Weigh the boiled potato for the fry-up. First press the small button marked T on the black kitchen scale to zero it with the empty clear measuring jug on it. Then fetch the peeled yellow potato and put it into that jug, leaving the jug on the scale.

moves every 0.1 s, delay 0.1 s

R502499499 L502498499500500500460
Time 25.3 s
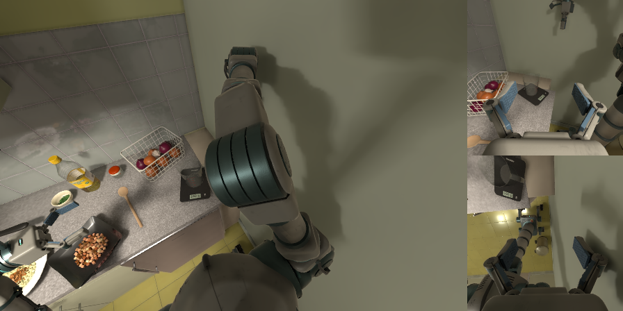C551 R506595360500600501588499547096e505540280 L389615290572507569569498428096e380673214

L506502502499499501460
L512508506497498502460
L520515512494496503460
L527522518491493505460
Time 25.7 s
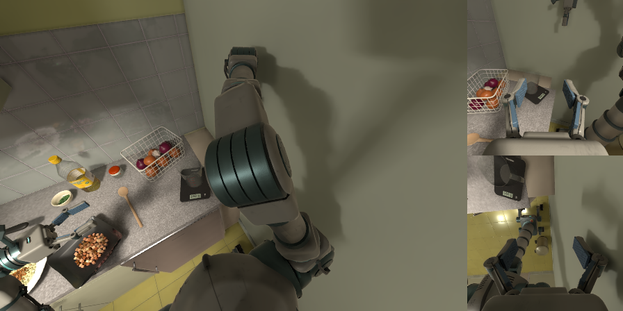C551 R506595360500600501588499547096e505540280 L394619293570512571572496430047e382674212

L532527521490492506460
L535529522489491506467
L535530522488491506500e502502501
L535530522488491506500
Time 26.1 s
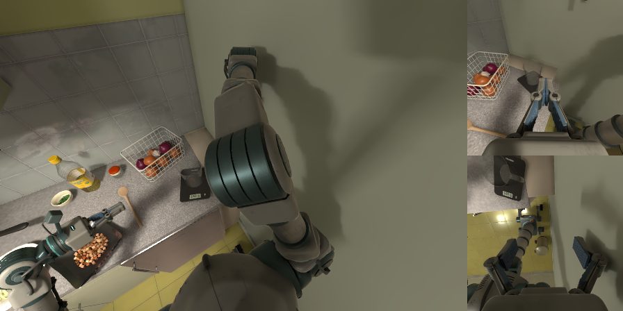C551 R506595360500600501588499547096e505540280 L407632303558531575580492441000e383676211

L535530523489491506500
L535529523489492506500
L535530522488492506500e504503528
L535530522488491507500e509506534
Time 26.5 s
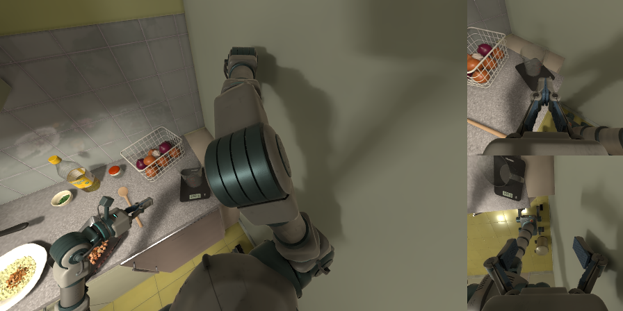C551 R506595360501600501588499547096e505540280 L422646313545548575588490453000e384676219

L535529522489491507500
L535529523489491507500
L535530523488491506500
L535530522488491506500
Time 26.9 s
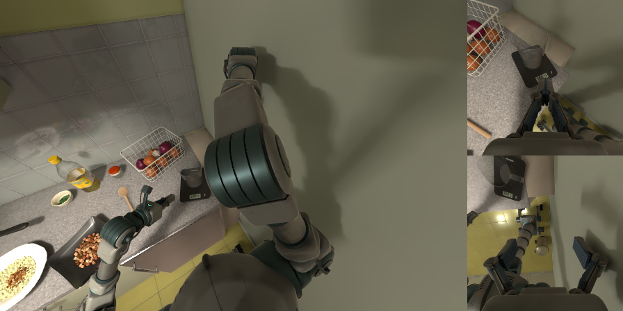C551 R506595360501600501588499547096e504540280 L439662324528567569595492468000e391679236

L534530522488491506500
L534530522488491507500e523497540
L531531522488491507500e510486539
L527534521488491506500e503479537
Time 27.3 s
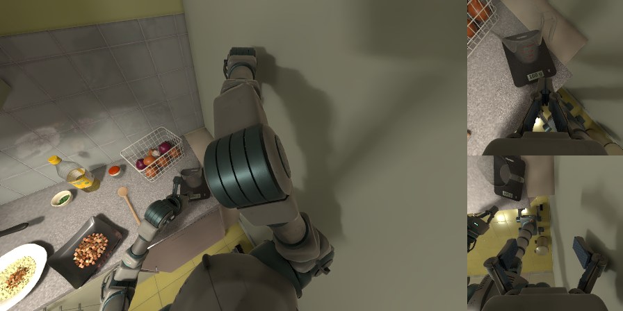C551 R505595360500600501588499547096e504540279 L451674332514579560598497481000e400677253

L520534519491493505500e504484527
L515531517
L510530515
L508531514
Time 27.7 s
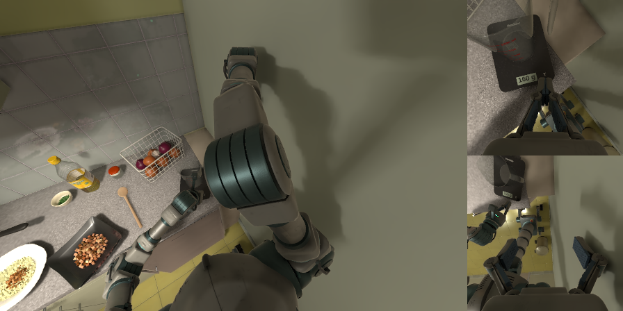C551 R505595360500600501588499547096e504540279 L458689340507584554599500487000e403675259

L505526512500500500500
L503521509
L501513505
L500505501
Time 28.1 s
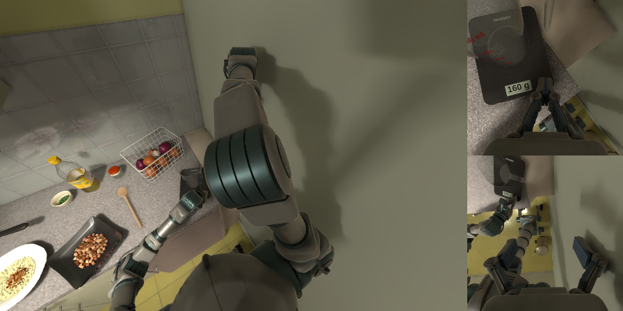C551 R505595360500600501588499547096e504540279 L460699345507584554599500487000e406677259

hold
hold
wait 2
L500497499
hold
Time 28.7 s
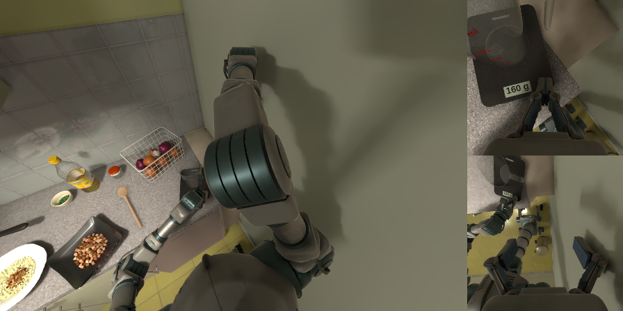C551 R505595360500600501588499547096e504540279 L460699345507584554599500487000e406677259

hold
hold
L499499499
L499501500
L499503501
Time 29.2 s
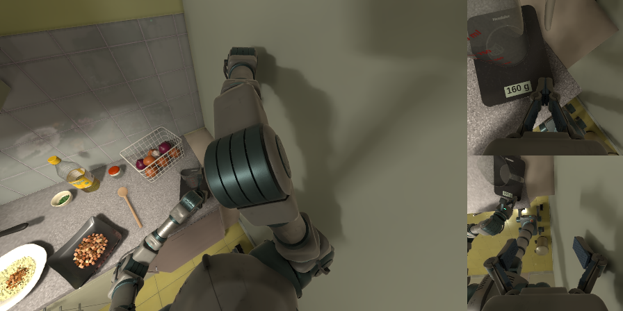C551 R505595360500600501588499547096e504540279 L459699345507584554599500487000e406677259

L499504501
L498503501
L498503501
L499503501
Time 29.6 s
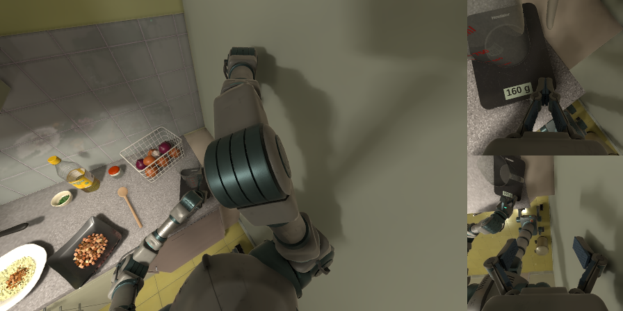C551 R505595360500600501588499547096e504540279 L459701346507584554599500487000e406677258

L499504501
L499503500
L499503500
L500503500
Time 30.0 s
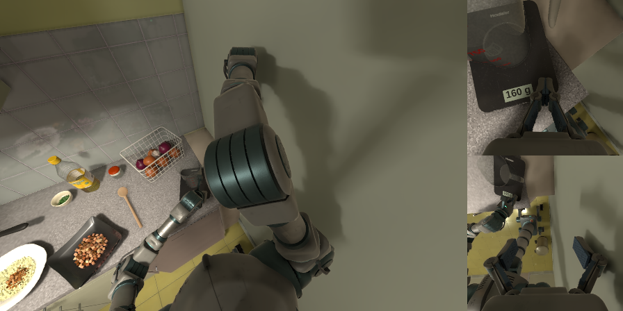C551 R505595360500600501588499547096e504540279 L458703347507584554599500487000e406678258

L500503499
L500503499
L500503499
L500503499
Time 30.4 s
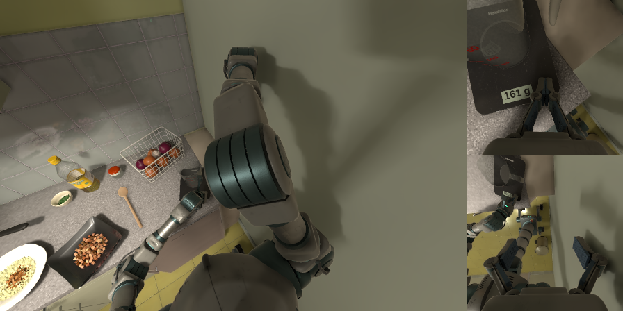C551 R505595360500600501588499547096e504540279 L458705347507584554599500487000e406678258

L500504499
L500499499
hold
hold
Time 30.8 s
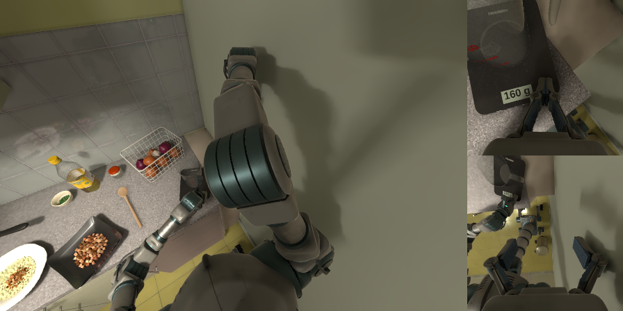C551 R505595360500600501588499547096e504540279 L458705347507584554599500487000e406678258

hold
hold
hold
L503480495499502501500
L505460491499504503500
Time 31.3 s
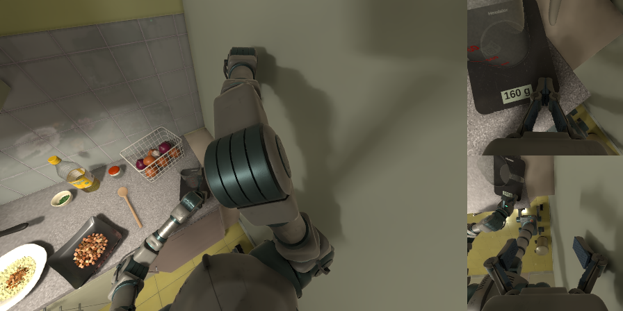C551 R505595360500600501588499547096e504540279 L458702346507584554599501486000e405677258

L504451491499505503500
L501453492498505503500
L492455492498505504500e482470518
L482457493498505504500e475467513
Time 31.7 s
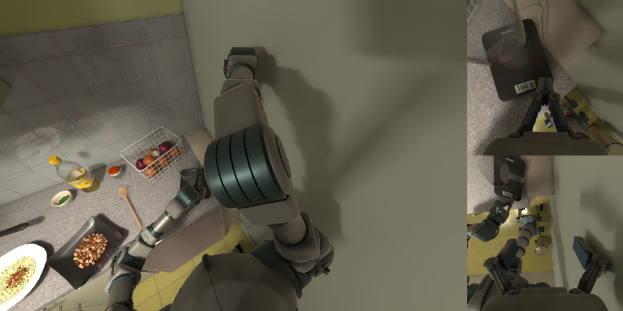C551 R505595360500600501588499547096e504540279 L458682343507585552597506478000e401668266

L471463494498505503500
L463469495499505503540
L460474495499504503540
L460476495499504503540
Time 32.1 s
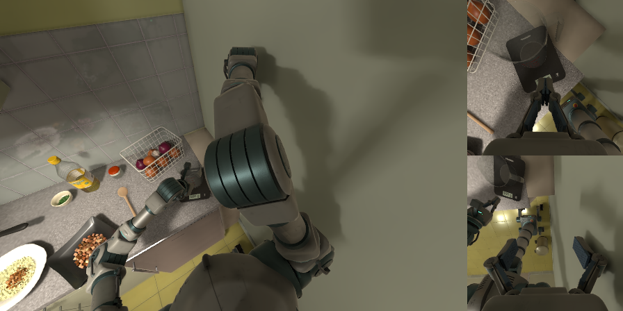C551 R505595360500600501588499547096e504540279 L443668341506586550595510472011e390658264

L468481497499503503540
L477486498499502502540
L488492498499501501530
hold
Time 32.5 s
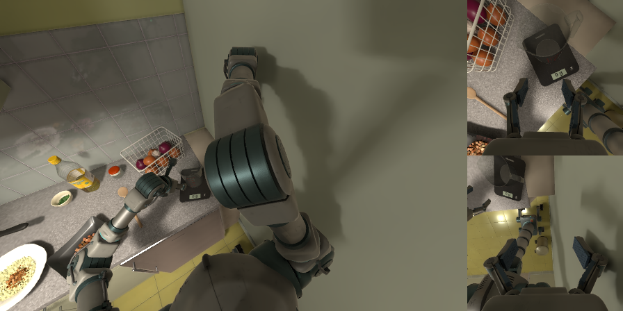C551 R506595360500600501588499547096e505540279 L433663341506587549594512468078e384653262

hold
hold
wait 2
L502499500
hold
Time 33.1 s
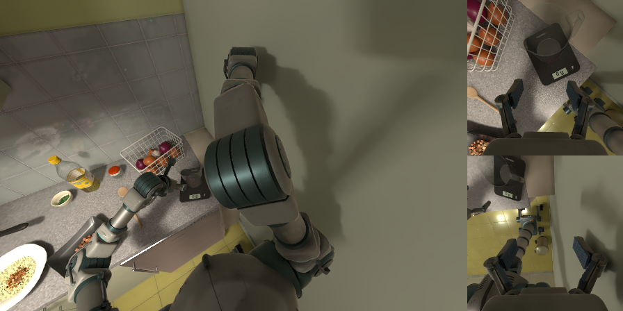C551 R506595360500600501588499547096e504540279 L433663341506587548594512468078e384653262

hold
hold
B500501500
B500504500
B500508500
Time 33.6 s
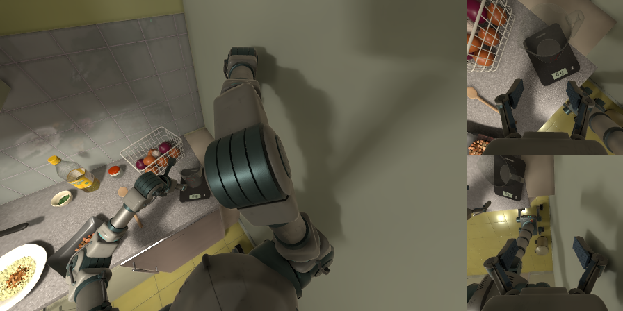C551 R505595360500600501588499547096e504540279 L433663341506587548594512468078e383653262

B500513500
B500518501
B499523501
B499526501
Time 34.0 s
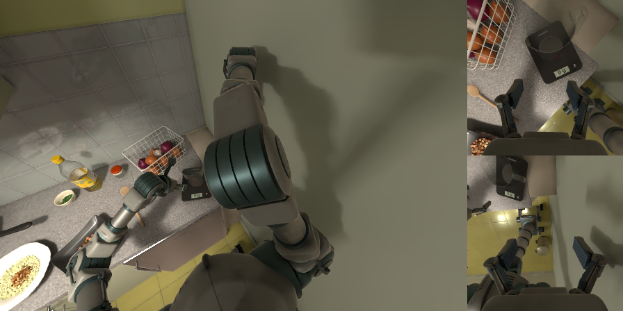C551 R504595359500600500588500547096e500540276 L432662340505587548594512468078e380653259

B499530501
B500534501
B499537501
B499541501
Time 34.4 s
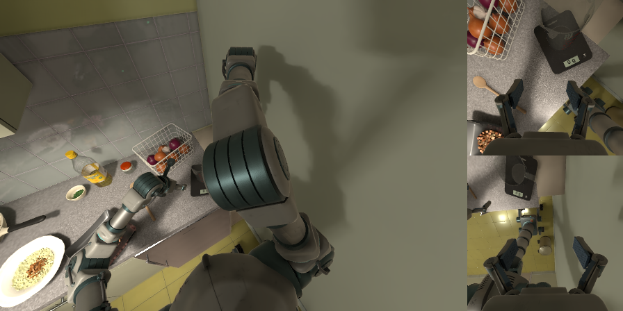C551 R504595359500600501588499547096e501540277 L432662340505587548594512468078e380653260

B499545501
B499549502
B499552502
B499555502
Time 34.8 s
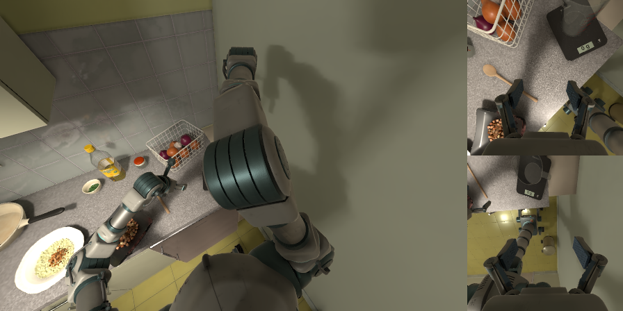C551 R505595359500600501588500547096e500540276 L432663340505587548594512468078e379653259

B499559502
B498561502
B498563502
B499565502
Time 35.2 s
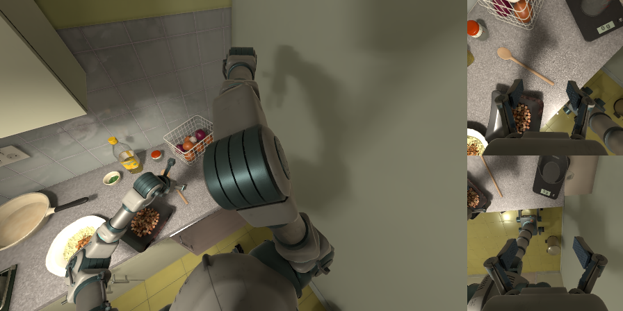C551 R505595359500600501588499547096e500540276 L432663340506587548594512468078e379653259

B499567502
B498569502
B498571502
B499571502
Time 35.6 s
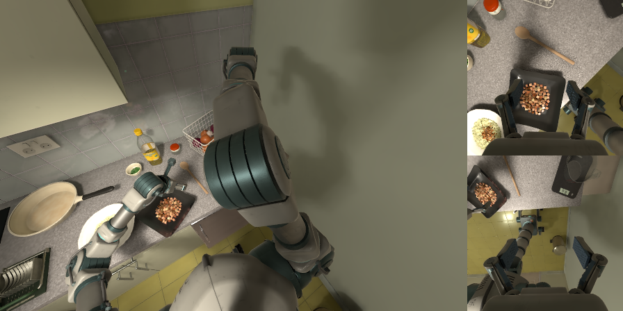C551 R505595359500600501588500547096e503540278 L432663340505587548594512468078e383653261

B499573503
B498574503
B498575502
B498574502
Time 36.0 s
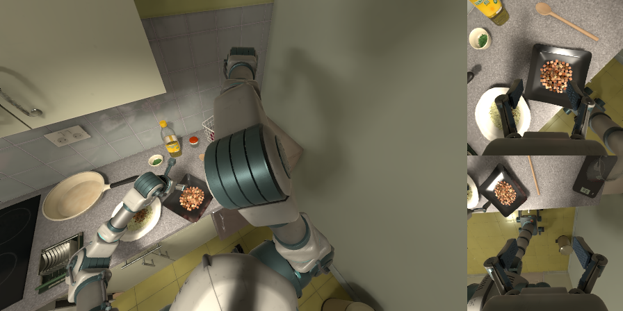C551 R505595360500600501588500547096e500540276 L432663340505587548594512468078e380653259

B498574502
B498574503
B499574503
B499572502
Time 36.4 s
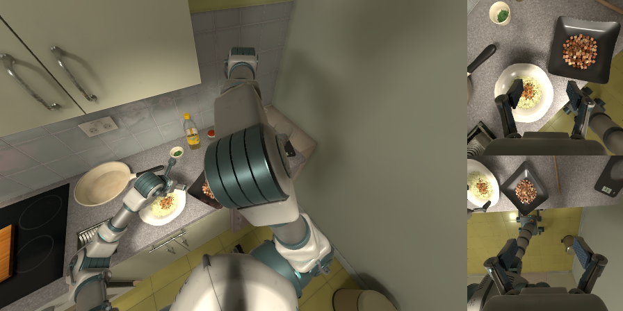C551 R506595360500600501588499547096e504540279 L433663341506587548594512468078e384653262

B498573502
B498571502
B499569502
B499566502
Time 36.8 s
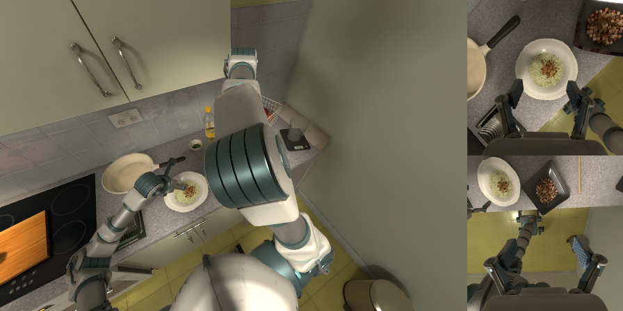C551 R506595360500600501588499547096e501540277 L433663341506587548594512468078e381653260

B498564502
B498562502
B499561502
B499558502
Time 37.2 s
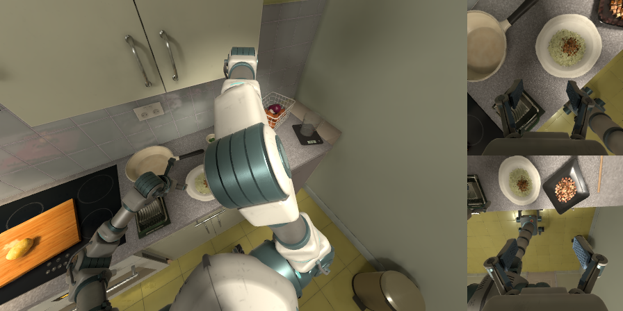C551 R506595360500600501588499547096e505540279 L433663341506587548594512468078e384653262

B499555502
B499551502
B499548502
B499545502
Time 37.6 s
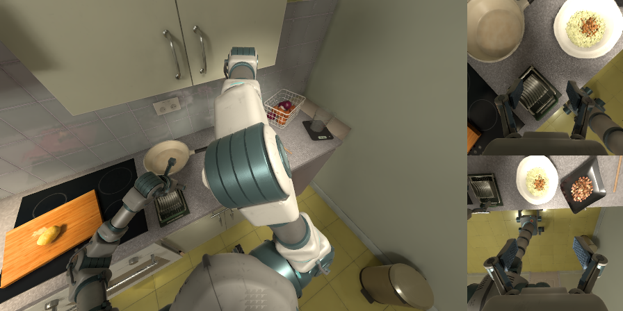C551 R506595360501600501588499547096e503540278 L433663341506587549594511468078e383653261

B499541501
B499537501
B499533501
B499529501
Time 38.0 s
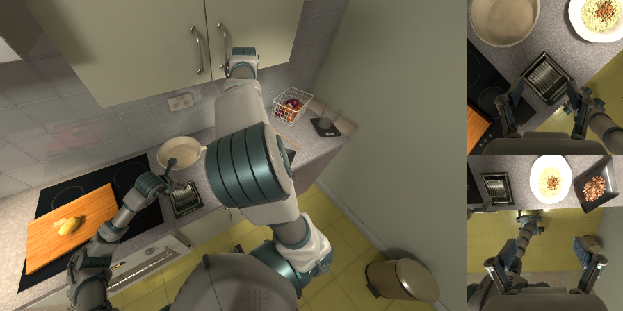C551 R506595360501600501588499547096e504540279 L434663341506587549594512468078e384653262

B500525501
B500521501
B500517500
B499512500
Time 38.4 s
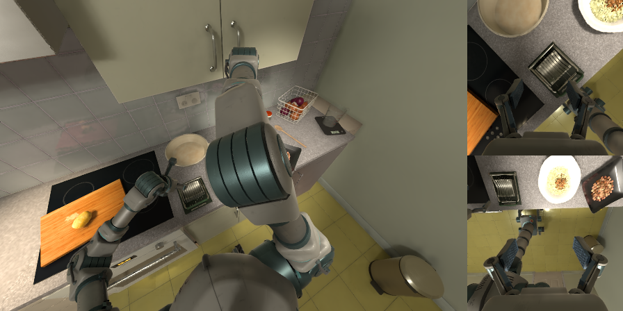C551 R506595360501600501588499547096e506540280 L434663341506587548594512468078e386653263

B500508500
hold
hold
hold
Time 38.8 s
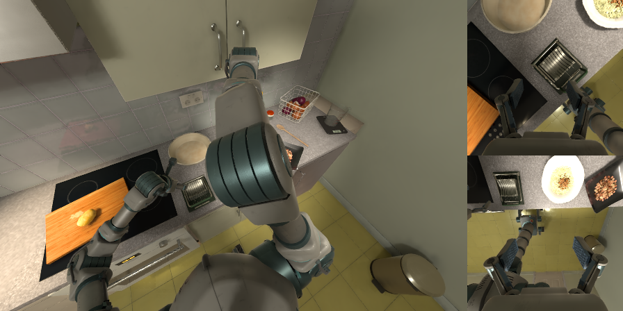C551 R507595360501600501588499547096e506540280 L434663341506587548594512468078e386653263

hold
hold
hold
hold
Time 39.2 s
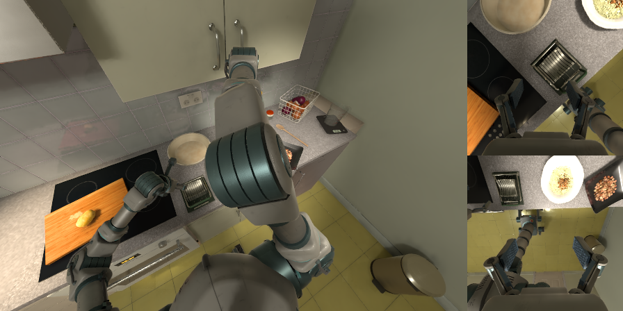C551 R506595360500600501588499547096e504540279 L433663341506587548594512468078e384653262

hold
hold
hold
L492500497
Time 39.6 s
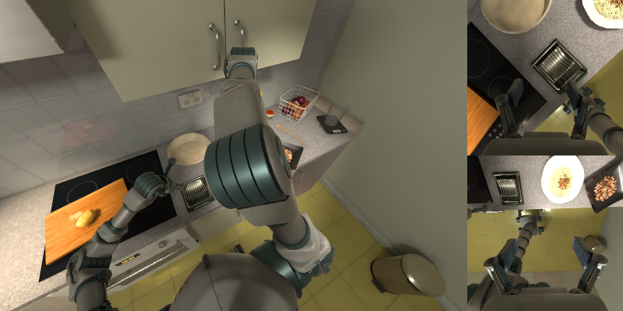C551 R505595360500600501588499547096e504540279 L433663341506587548594512468078e384653262

L482501494
L470502490500501500500
L460504487
L454505486500501500500
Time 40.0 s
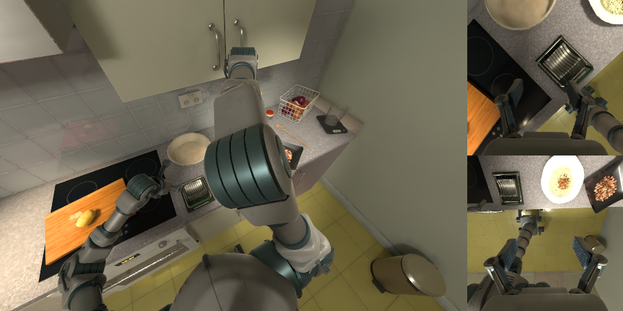C551 R505595360500600501588499547096e504540279 L423664338506587548594512467078e377653252

L452505486500502501500
L452505486
L453504486500501500500
L452505486500501500500
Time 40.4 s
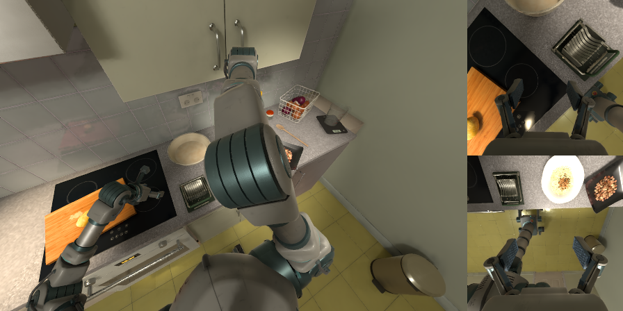C551 R506595360500600501588499547096e505540279 L401667332507587548593512465078e369651237

L452504486500501501500
L453504486500501501500
L454505486500501501500
L453505486500501501500
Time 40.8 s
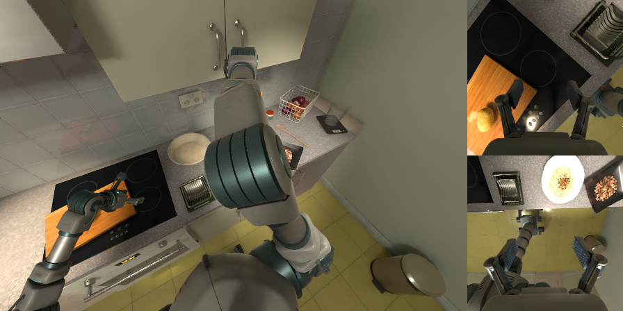C551 R506595360500600501588499547096e505540279 L377670326507587548592513463078e364647225

L453504487500501501500
L453504487500501501500
L453505486
L452504486500501501500
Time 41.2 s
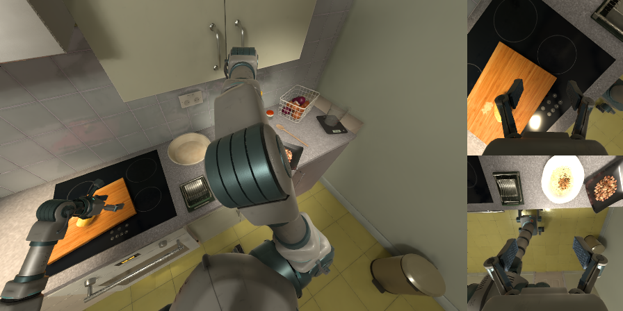C551 R506595360500600501588499547096e505540280 L358672321508587548591513461078e363644217

L452504486
L453504486500501501500
L454505486500501501500
L454506487500501501500
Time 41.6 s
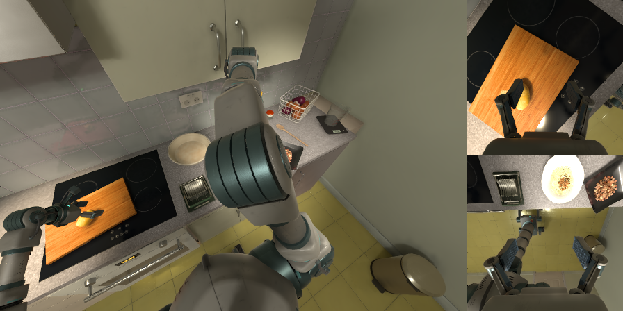C551 R506595360500600501588499547096e505540280 L334675315509587548590513459078e362642217

L456508489500501501500
L466514492
L476518496
L488519500
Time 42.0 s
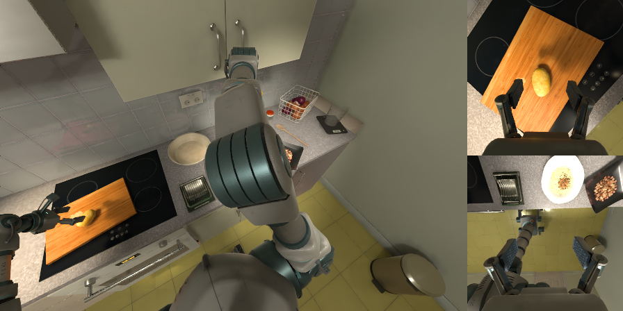C551 R506595360500600501588499547096e505540280 L319681311510587548590513458078e363642222

L496516502
L501509501
hold
L502497499500500501500
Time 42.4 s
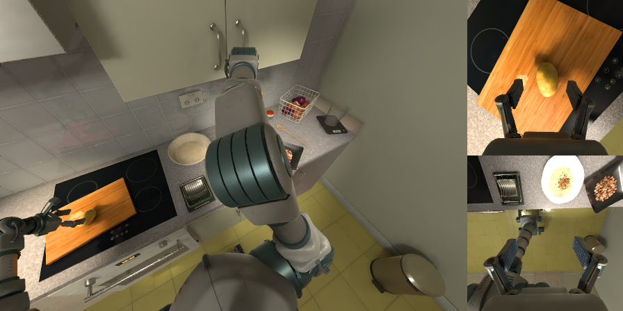C551 R506595360500600501588499547096e506540280 L317687312509587548590513458078e363643224

hold
L502499500
L503504501500498500500
L503509502499495500500
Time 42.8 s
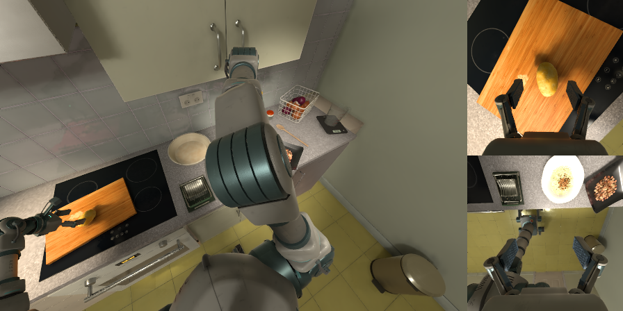C551 R506595360500600501588499547096e506540280 L317687312509587548590514459078e363643224

L503514503499492499500
L503518503500491499500
L503518503500494500500
L503515503500497500500e505510508
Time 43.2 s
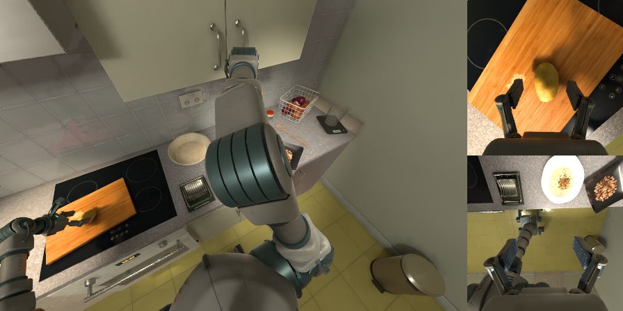C551 R506595360500600501588499547096e505540280 L317695313504588548594512469078e365647224

L502512502e505509509
L502510501
L502505501
hold
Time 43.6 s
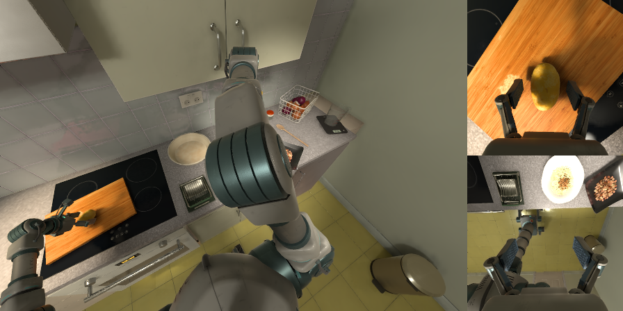C551 R506595360500600501588499547096e506540280 L317701314504588548595512470078e366649226

hold
L502497499500500501467
hold
hold
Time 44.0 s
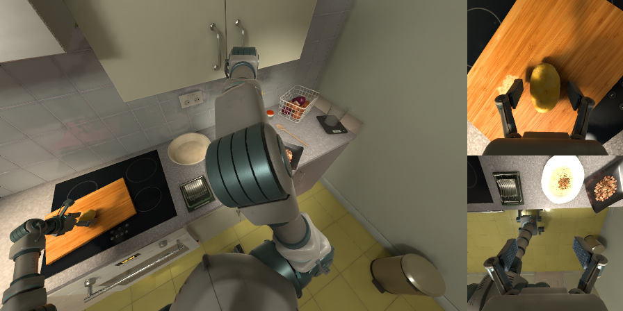C551 R506595360500600501588499547096e505540280 L317701314503588548595513470075e366649226

hold
hold
hold
hold
